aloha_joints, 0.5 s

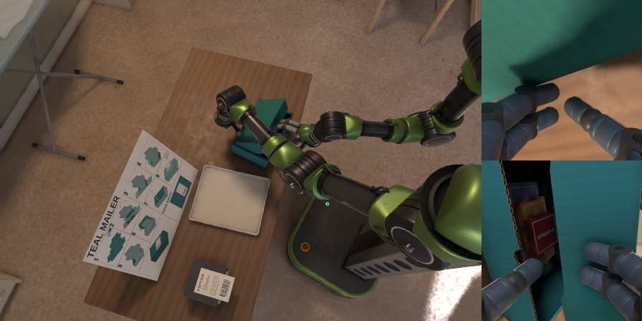R joints -34 -14 119 -10 -89 31, 472 -55 120, 85 3 -53, 53 1 85, 33, tips 0 -25 146, 12 28 146, -12 23 147. L joints -20 36 54 -11 -79 -96, 649 -37 68, -10 -48 -87, 48 74 -46, 4, tips 0 11 146, 12 -11 147, -12 -9 147. Torso joints 698. Base. Camera 306 486 1197, 20 -31 -93, -86 -52 -1
[-0.351, 0.624, 0.937, -0.191, -1.379, -1.678, 0.03, 0.000, 0.011, 0.146, 0.012, -0.011, 0.147, -0.012, -0.009, 0.147, -0.596, -0.245, 2.074, -0.167, -1.555, 0.544, 0.26, 0.000, -0.025, 0.146, 0.012, 0.028, 0.146, -0.012, 0.023, 0.147, 0.698, 0.000, 0.000, 0.000]

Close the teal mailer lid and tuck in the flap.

[-0.353, 0.619, 0.941, -0.191, -1.379, -1.678, 0.04, 0.000, 0.011, 0.146, 0.012, -0.013, 0.148, -0.012, -0.010, 0.147, -0.608, -0.267, 1.991, -0.143, -1.496, 0.565, 0.25, 0.000, -0.026, 0.145, 0.012, 0.025, 0.147, -0.012, 0.023, 0.147, 0.698, 0.000, 0.000, 0.000]
